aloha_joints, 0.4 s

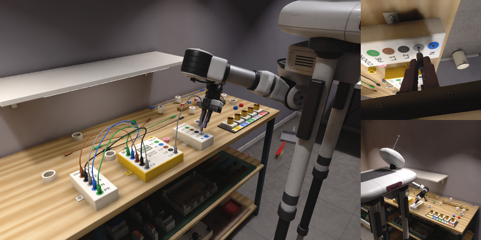R joints -58 109 105 133 90 100 9, 569 91 91, -9 55 -83, -99 -16 1, 12. Torso joints 676. Base. Camera -97 882 611, 64 -63 -43, -70 -71 0
[-1.008, 1.904, 1.824, 2.319, 1.571, 1.752, 0.152, 0.11, 0.676, 0.000, 0.000, 0.000]

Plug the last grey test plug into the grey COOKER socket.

[-0.999, 1.892, 1.846, 2.316, 1.590, 1.744, 0.144, 0.00, 0.676, 0.000, 0.000, 0.000]
